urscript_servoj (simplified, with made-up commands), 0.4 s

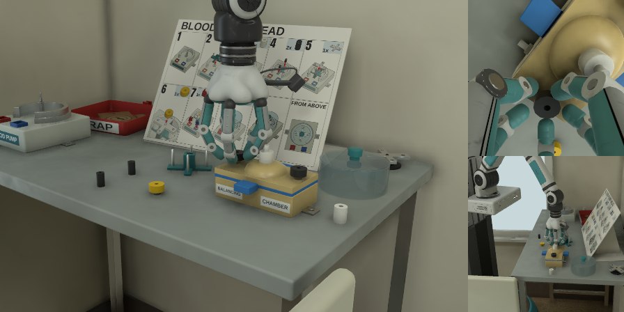R joints 13 34 112 0 34 167, 541 -108 73, 0 0 -100, -100 -1 0, 36, tips 0 -26 147, 21 -7 145, 15 21 147, -15 21 146, -25 -8 147. Torso joints 737. Base. Camera 2 -778 337, 59 75 -30, 79 -62 2
servoj([0.2236, 0.5908, 1.9487, -0.0029, 0.5953, 2.9107])
rq_move(198)
set_thumb([0.000, -0.026, 0.147])
set_index([0.021, -0.007, 0.145])
set_middle([0.015, 0.021, 0.147])
set_ring([-0.015, 0.021, 0.146])
set_little([-0.025, -0.008, 0.147])
set_torso([0.737])
set_base([0.000, 0.000, 0.0000])

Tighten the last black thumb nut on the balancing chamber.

servoj([0.2255, 0.5827, 1.9485, -0.0031, 0.6020, 2.3070])
rq_move(200)
set_index([0.030, -0.009, 0.148])
set_middle([0.015, 0.021, 0.146])
set_ring([-0.015, 0.020, 0.146])
set_little([-0.024, -0.008, 0.147])
set_base([0.000, 0.000, -0.0004])
